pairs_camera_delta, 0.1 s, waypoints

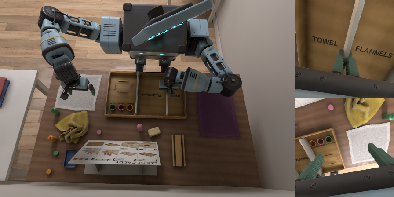R -336 -31 949, -1 39 92, -100 -5 1, 110. L 125 -44 1203, 0 39 92, -100 -2 1, 8. Base. Camera 1157, 1 -39 -92

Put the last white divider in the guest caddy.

R: position x=+1 y=+0 z=+0 rotation rx=+0.0 ry=-0.1 rz=+0.0 | L: position x=+0 y=+0 z=+1 rotation rx=+0.0 ry=-0.1 rz=-0.5 grip=-8 | base forward=+0 left=+0 turn_left=+0.0
